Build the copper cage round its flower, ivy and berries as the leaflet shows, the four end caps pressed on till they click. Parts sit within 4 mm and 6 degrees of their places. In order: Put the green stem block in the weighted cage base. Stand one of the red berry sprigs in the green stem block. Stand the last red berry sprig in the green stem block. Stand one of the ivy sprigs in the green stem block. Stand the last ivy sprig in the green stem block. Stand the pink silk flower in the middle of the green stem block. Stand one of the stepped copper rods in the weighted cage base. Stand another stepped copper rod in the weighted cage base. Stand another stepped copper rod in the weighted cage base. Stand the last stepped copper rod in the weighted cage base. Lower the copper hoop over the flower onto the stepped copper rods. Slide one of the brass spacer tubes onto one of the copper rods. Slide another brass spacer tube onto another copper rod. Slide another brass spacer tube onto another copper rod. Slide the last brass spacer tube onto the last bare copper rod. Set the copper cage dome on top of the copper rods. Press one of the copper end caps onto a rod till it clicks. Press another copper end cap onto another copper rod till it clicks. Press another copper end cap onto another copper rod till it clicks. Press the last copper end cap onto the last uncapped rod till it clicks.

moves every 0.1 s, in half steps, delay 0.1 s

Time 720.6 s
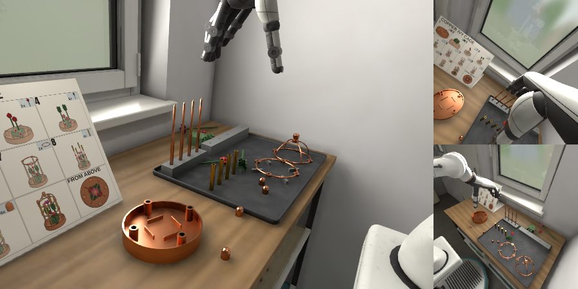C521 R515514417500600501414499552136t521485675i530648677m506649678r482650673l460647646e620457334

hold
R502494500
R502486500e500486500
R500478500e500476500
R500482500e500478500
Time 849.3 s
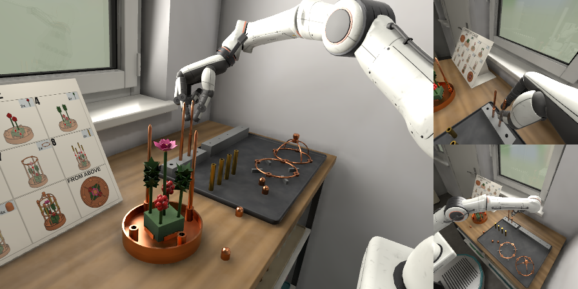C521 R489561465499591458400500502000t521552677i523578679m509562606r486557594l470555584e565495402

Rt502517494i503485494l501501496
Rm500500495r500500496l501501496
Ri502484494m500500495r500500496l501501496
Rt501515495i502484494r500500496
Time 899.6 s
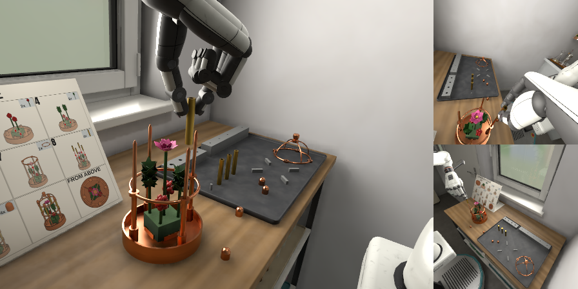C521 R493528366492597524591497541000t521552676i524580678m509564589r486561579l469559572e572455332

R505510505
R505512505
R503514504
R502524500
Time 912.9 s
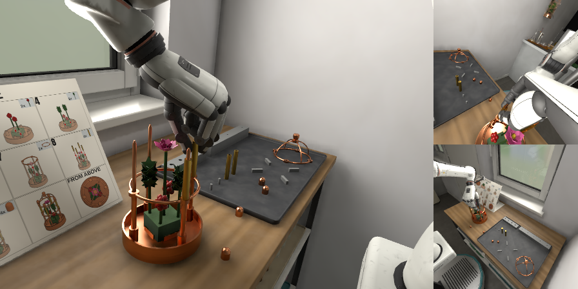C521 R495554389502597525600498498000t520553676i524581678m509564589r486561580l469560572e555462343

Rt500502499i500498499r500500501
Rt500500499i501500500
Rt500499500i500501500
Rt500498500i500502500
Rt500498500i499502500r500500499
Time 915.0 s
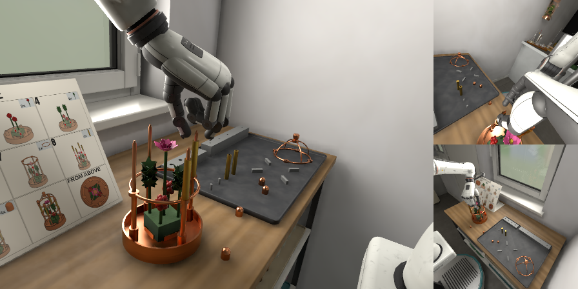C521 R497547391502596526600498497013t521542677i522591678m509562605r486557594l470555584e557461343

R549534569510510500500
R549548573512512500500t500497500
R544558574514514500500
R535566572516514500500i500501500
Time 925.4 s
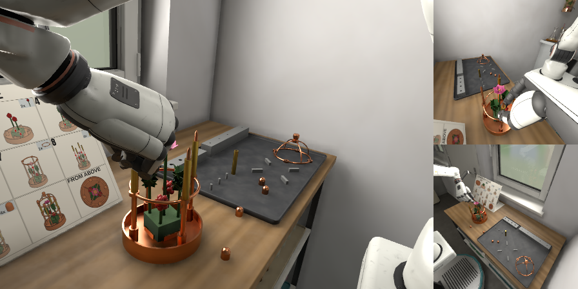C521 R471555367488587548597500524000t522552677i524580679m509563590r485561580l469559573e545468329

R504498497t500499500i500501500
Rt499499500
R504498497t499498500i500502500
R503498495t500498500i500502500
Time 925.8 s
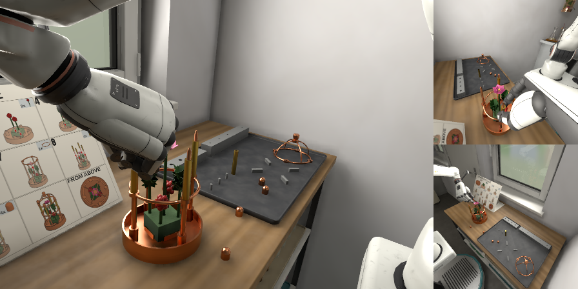C521 R471555367488587548597500524001t522550677i523581679m509563590r485561580l469559573e545468329

R508494483t500495500i500506500m500499502r500499502l500499502
R512492470t499490499i498511499m500499507r501496504l500500504
R513486468500498498500t499486500i498515500m500499506r500497509l500499505
R511478478495496497500t499488500i498513500m500499510r500499506l502496506
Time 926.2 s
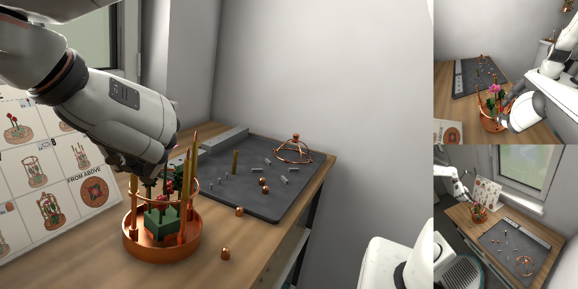C521 R473554362488587548597500524012t522542677i523589678m509562594r486558583l469559575e546467328

R504462501489494494500t500493500r500500504l502497505
R500450524484492488500m500500507r500500503l501499505
R495452549481490485500r500500503
R492458568479488483500m500501503r500500503l500500503
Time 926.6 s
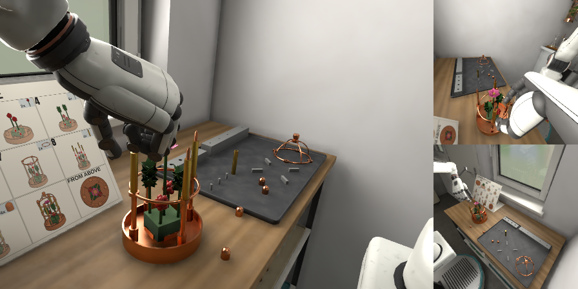C521 R473545363491592539595497530026t521533677i521600678m509561603r486557590l470556582e548466329

R491476588477486481500r500500503
R493492602477486479500r500500503
R496512610477486479500
R500522609477486481500r500500501
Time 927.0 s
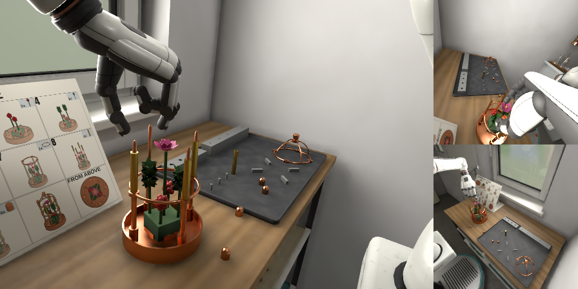C521 R472542381501598521591490541027t521533677i521600678m509562605r486557593l470556584e545468337

R508530608477486481500
R514534607477486483500
R522540604477484483500
R527542601477484483500
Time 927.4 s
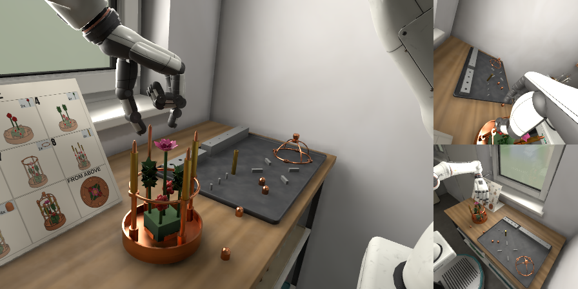C521 R475549403514599503584487552027t521533677i521600678m509562605r486557594l470556584e539475348

R533542598477484483500
R537544598477484483500
R541546595477484483500
R542546591479486483500
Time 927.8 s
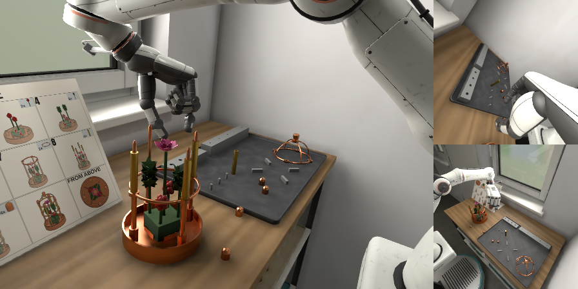C521 R483558423528595486575487564027t521533677i521600678m509562605r486557594l470556584e535483361

R544548590479484483500
R546548588479484483500
R547548586480484485500
R551548585480484485500
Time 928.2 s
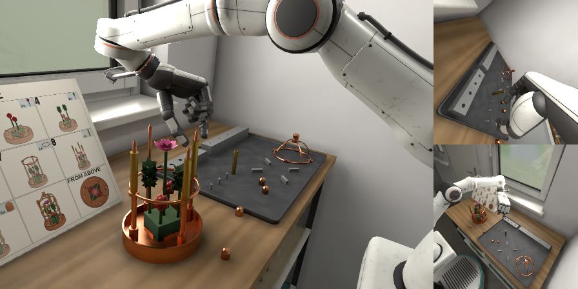C521 R494568441542587474566490574027t521533677i521600678m509562605r486557594l470556584e533494373

R555550581480484485500
R558550574480484485500
R558544560482484489500
R555536544486488490500
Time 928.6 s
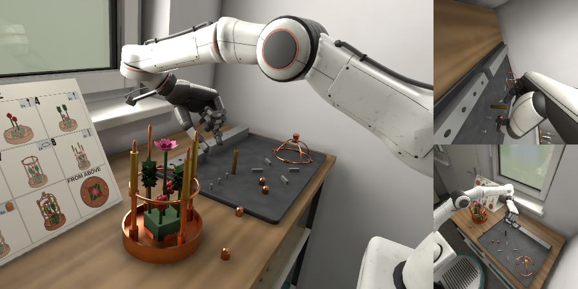C521 R506578457555576465557497582027t521533677i521600678m509562605r486557594l470556584e533506384

R548526521493492495500
R537516503498494498500
R521504495
R508500497502500500500
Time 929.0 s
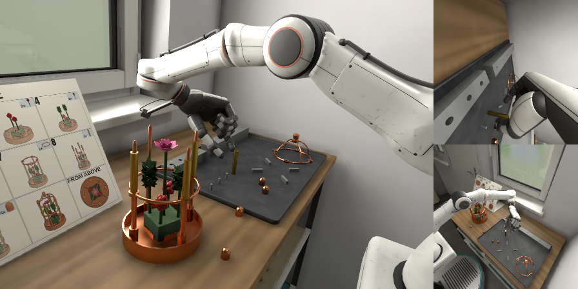C521 R516583461560571463552501585027t521533677i521600678m509562605r486557594l470556584e536505387

hold
R500498498
R501498496t500503500i500495500
R509500493t500505500i500493500
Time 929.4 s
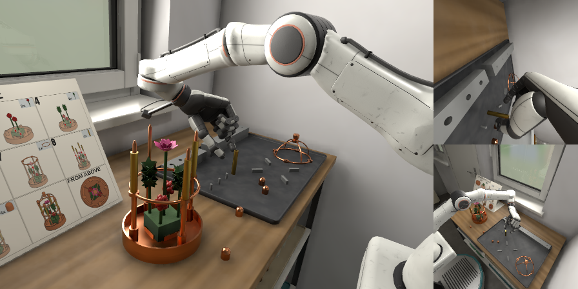C521 R516583461560571463552500585027t521533677i521600678m509562605r486557594l470556584e537504387

R516502487
R520502487t500504500i500494499
R520500487502500500500t500504500
R521500489i500497500
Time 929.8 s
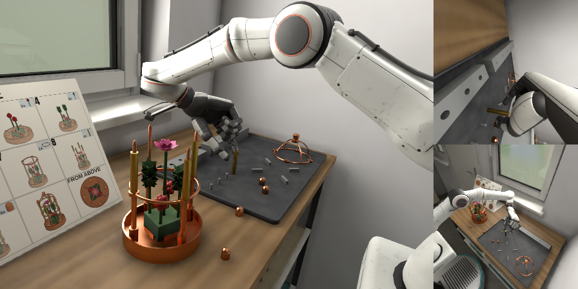C521 R519584458560571464552500585017t522538677i522592678m509562605r486557594l470556584e538501386

R517500489t500501500i500499500
R509500493t500504499i500495499m500500497r500500497l501500498
Rt500501500i500499500m499500500r499500500l501500500
Rt500504499i500496499m500500499r500500498l500500499
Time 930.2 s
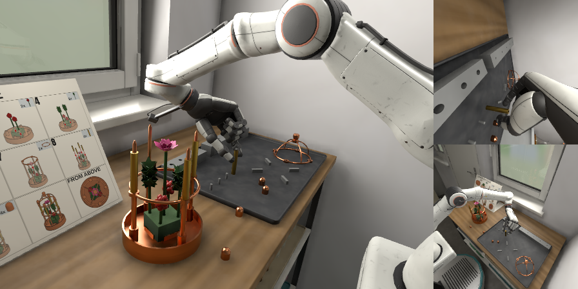C521 R522584457560572464552499585012t522542676i522589678m509562603r486557592l470556583e539497385

R502498500t500500501i500502501m500500502r500500502l500500501
Rr500500501l500500501
hold
hold
R502498498
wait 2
R500498498
hold
R502498498t500507500i500494500
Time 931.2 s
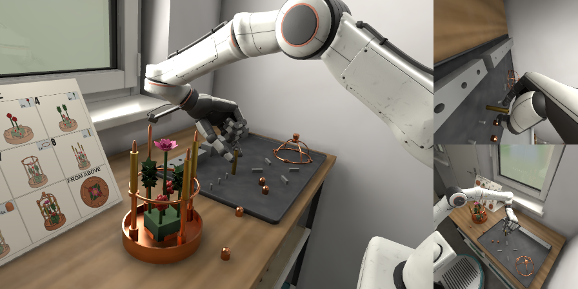C521 R522584456560571464552499585012t522542677i522590678m509562605r486557594l470556584e539497384

R506500499
R506500499498500500500t500506500i501493500
Rt500506500i501493500
Rt500505500i501493500
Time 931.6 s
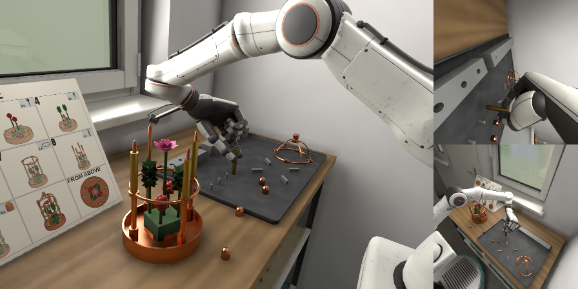C521 R522584456560571463552500585002t522549677i523584679m509562605r486557594l470556584e540497385

Rt499501499
Rt500506497i501493497m500500499r500500499l501500499
Rt501513495i502488495m500500495r500500496l501500496
R502490500t501518494i502485494
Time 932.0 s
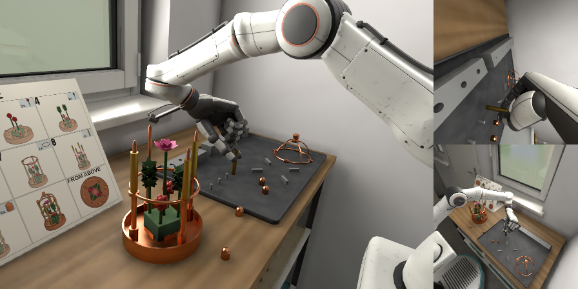C521 R522584456560571463552500585000t522550677i523580679m509562605r486557593l470556584e540497385

R502474500m500500495r500500496l501501496
R500460500t501516495m500500496r500500496l501501496
R500456498t502511497i502490497m500500496r500501496
R502466498t502507498i501494498m500500496r500501496l500501497
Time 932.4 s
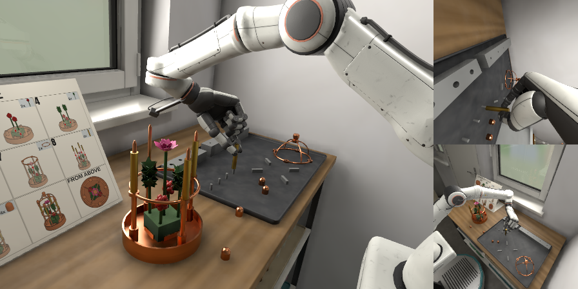C521 R522579457560571464552500585000t521552676i523580678m509562598r486557587l470557578e540495384

Rm500500496r500501496l500501497
Rm500500496r500501496l500501497
Rm500500496l500501497
Rm500501497r499502498l500501498
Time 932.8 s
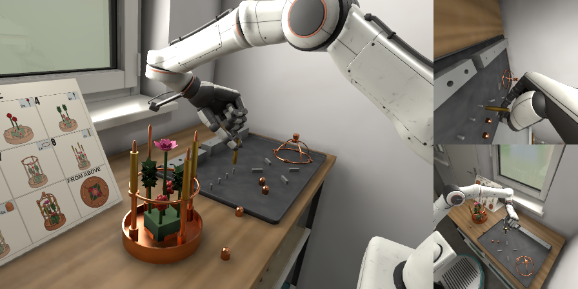C521 R522576456560571463552500585000t521551676i523580678m509563593r486558583l470558575e541493383

R495490491500498500500
R480476475500492498500
R465458455502486498500r500501499
R450446439502482500500
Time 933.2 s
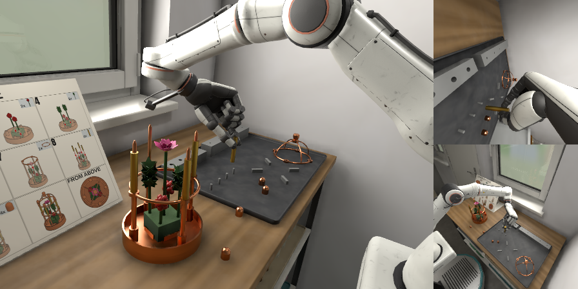C521 R519573453562571466549500587000t521551676i523580678m509564591r486559581l469559573e541492381

R445436429502480500500
R444434425500480498500i501493498m500500499r500501499
R444434423500480498500t501509498i501492498
R444434423500480498500t502510497i502490497
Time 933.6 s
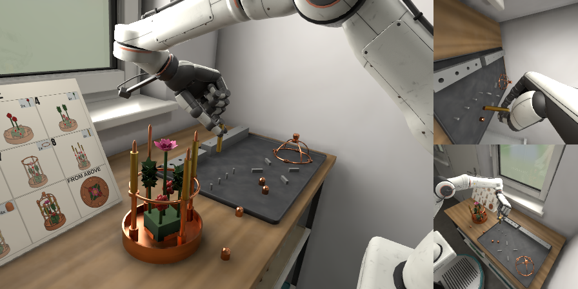C521 R507559439567571477535498594000t521551676i523580678m509564591r486560580l469559573e540483370

R446434423500478500500t502512497i502489496m500500499l500501499
R448436423500478500500t502513496i502487495
R448436423500478500500t503515496i502486495
R448436423500478500500t503516495r499501499
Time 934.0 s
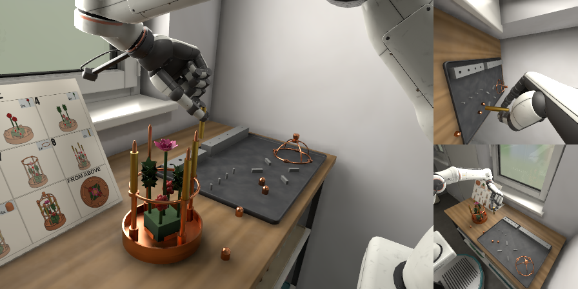C521 R495545423570571490518497598000t521551676i523579678m510564590r486561580l469560572e540477358

R450438423500478500500
R449440419500478500500
R449442419500478500500
R451446418500476500500
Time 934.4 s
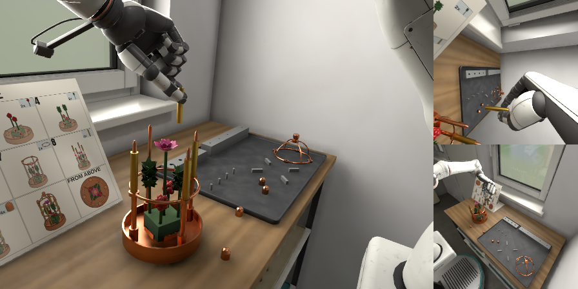C521 R482532407570571503501495600000t521552676i523580678m510564590r485561579l468560572e540473348

R456460426500478502500
R464478439500482502500
R478500461500490500500
R491518481500496500500
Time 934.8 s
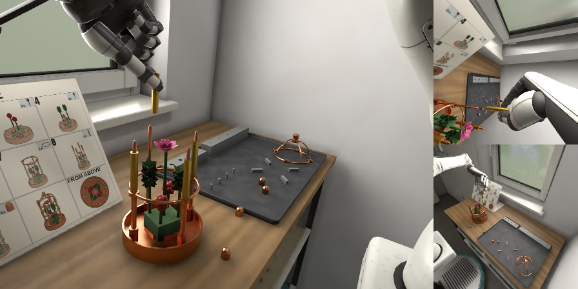C521 R473525392569571515485494599000t521552676i523580678m510564590r485561579l468560572e540472339

R499520496
R502510500
R502502500498500502500
hold
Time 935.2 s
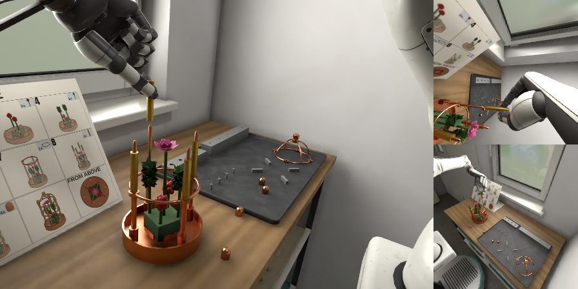C521 R471529391569571515484494599000t521552676i523580678m510564590r485561579l468560572e539473338

R504498501
hold
R504502501
R505508503
R507512503
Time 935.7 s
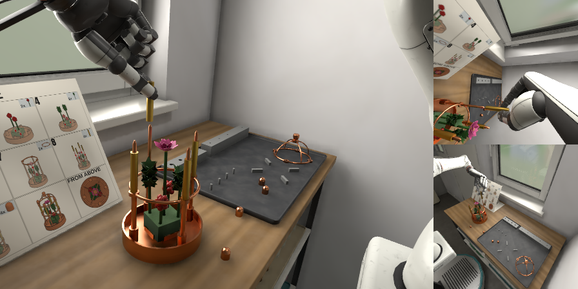C521 R472529391568572515484494599000t521552676i523580678m510564590r485561579l468560572e539473338

R505512503
R504516501
R502528502
R502540500
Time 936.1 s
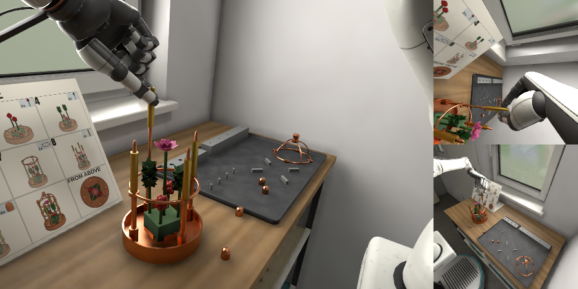C521 R472532391568572515484494599000t521552676i523580678m510564590r485561579l468560572e539473338

R502548500
R504552499
R504552501
R504550501
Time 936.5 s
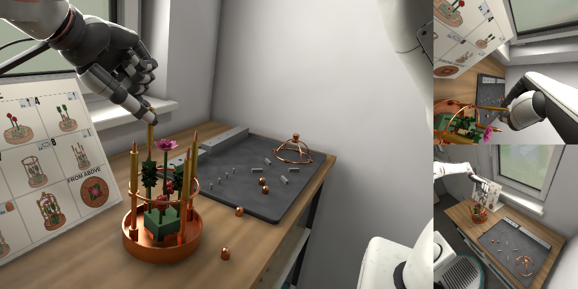C521 R472543391569571515484494599000t521552676i523580678m510564590r485561579l468560572e537475339

R502546502
R502536500t504515495
R502522500
R504510499
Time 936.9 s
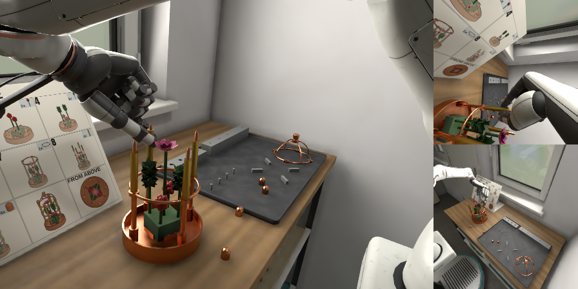C521 R472553392569571515484494599000t522552676i523580678m510564590r485561579l468560572e535477339

hold
hold
hold
hold
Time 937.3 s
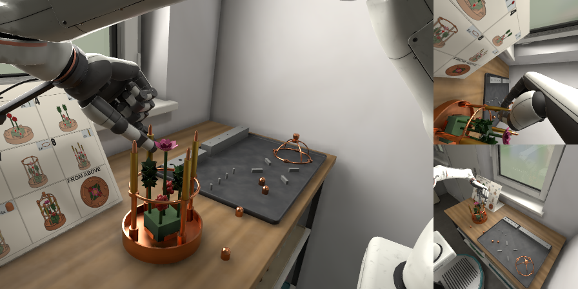C521 R472555391568572515484494599000t522552676i523580678m510564590r485561579l468560572e535477339

hold
R502498502
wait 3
R502498502t502508498i501493498
Rt501500500i500499500
Rt500499500i500501500
R504498501t500499500i500501500
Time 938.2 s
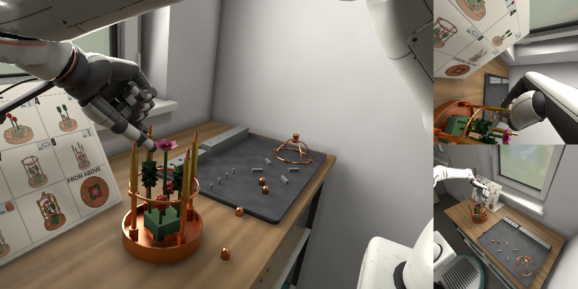C521 R472554392568572515484494599000t522551677i523580678m510564590r485561579l468560572e535477339

Rt500498500i500502500
Rt500498500i499503500
Rt500493500i499507500m500498504r500497504l501498504
Rt500495500m500497506r501496505l500499505
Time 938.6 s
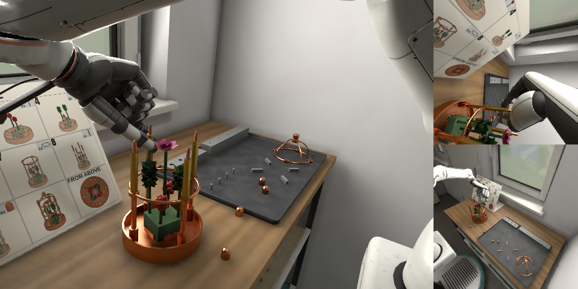C521 R472554392568572515484494599004t522548677i523583678m510564590r485561579l468560572e535477339

Rt500497500i499505500m499499511r501497510l501498505
Rm499500508r500499507l502496505
Rm499500506r500499505l501497505
Rm500500503r500500503l501499506
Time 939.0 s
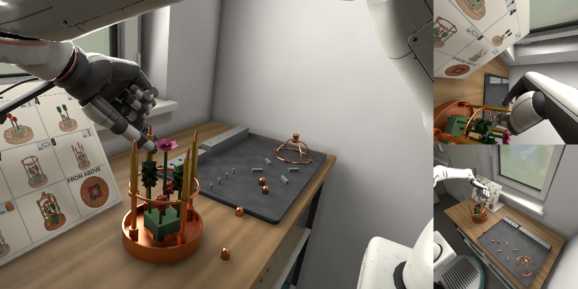C521 R472554392568572515484494599011t522544677i522590678m509562601r486557589l470555579e535477339

R494496499m500500503r500500503l500501504
R479494495m500500503r500500503l501500502
R469494493m500501503l500500501
R466496491r500500501
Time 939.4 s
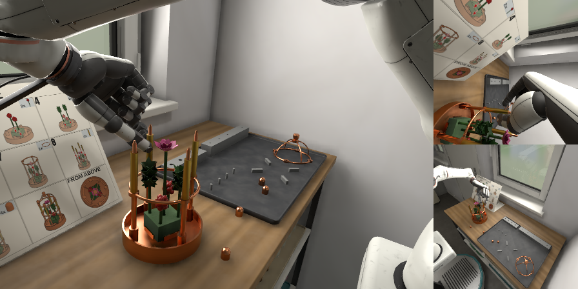C521 R469554391568572515484494599010t522544677i522590678m509561604r486557593l470555584e533478339

R477496495
hold
hold
hold
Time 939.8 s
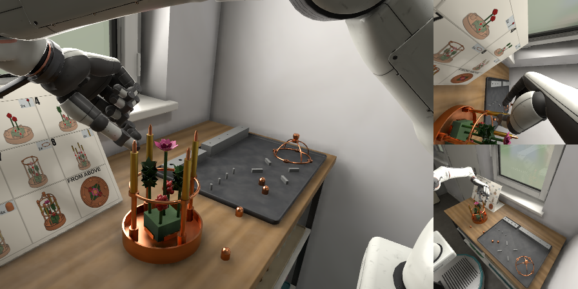C521 R464553390568572515484494599011t522544677i522590678m509562606r486557594l470555585e529483338

R502498500
R500498512t499495500i499505500
R495500535501504504500t499489500i499510500
R497502561499508506500t500490500
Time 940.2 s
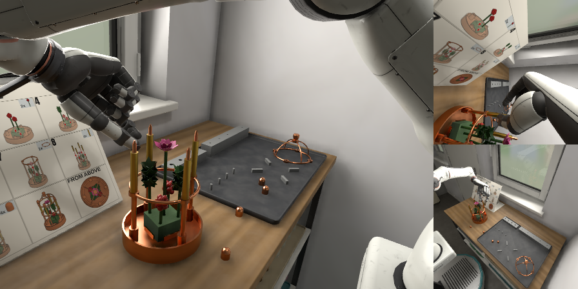C521 R464553392568572515484494599015t521541677i522592678m509562606r486557594l470555585e529483339

R504504578497510509500
R522504590497510509500
R542502593499510506500
R560502590499510506500
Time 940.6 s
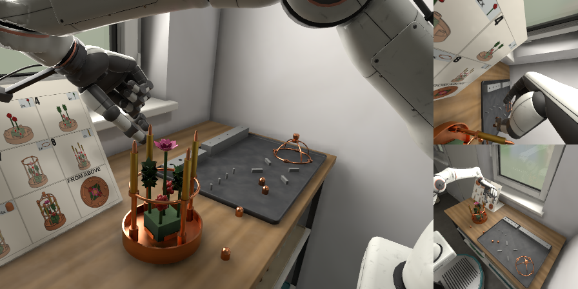C521 R466555409565575508492495600026t521533677i521599679m509562606r486557594l470555585e529485346

R570500587501510506500
R575500584501508504500
R576502577499508504500
R580502577499508504500
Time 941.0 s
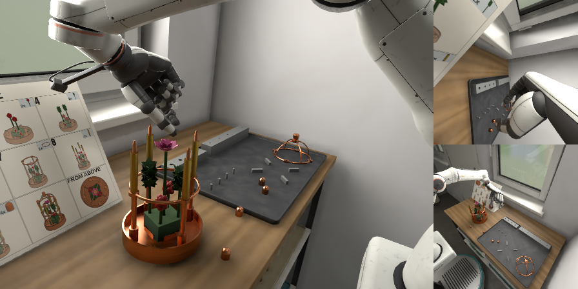C521 R481556427564577503500496600026t521533677i521599679m509562606r486557594l470555585e536479354

R582500575501508504500
R584500574501508504500
R581502571500506502500
R583502570500506502500
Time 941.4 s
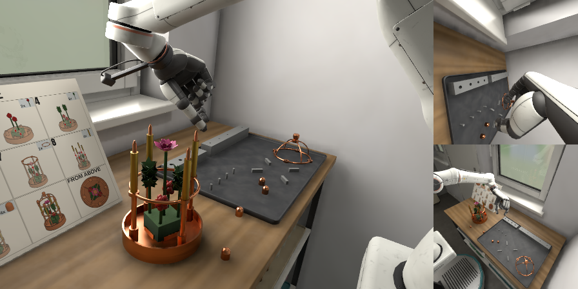C521 R499557442561579498506498600026t521533677i521599679m509562606r486557594l470555585e546473360

R585502570501508504500
R585500570501508504500
R583502568501506504500
R583502566501506504500
